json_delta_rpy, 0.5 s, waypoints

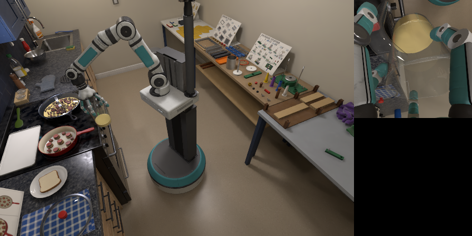R 472 -169 331, -5 27 -96, -17 95 27, 157, tips 0 -83 149, 48 -14 150, 50 71 147, -51 73 146, -49 -14 150. Base. Camera 673 934 1125, -45 -56 -70, -74 67 -7

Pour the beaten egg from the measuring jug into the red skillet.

{"arm": {"position": {"x": -1.5, "y": 4.0, "z": 2.3}, "rotation": {"roll": -0.1, "pitch": 0.0, "yaw": 0.0}, "grip": 0.90, "thumb": {"thumb_x": 0.0, "thumb_y": 29.9, "thumb_z": 4.2}, "index": {"index_x": -11.3, "index_y": 1.9, "index_z": -1.1}, "middle": {"middle_x": -12.1, "middle_y": -20.1, "middle_z": 5.3}, "ring": {"ring_x": 12.4, "ring_y": -20.2, "ring_z": 6.2}, "little": {"little_x": 12.0, "little_y": 1.5, "little_z": -1.4}}, "base": {"forward": 3.9, "left": -5.9, "turn_left": -0.8}}
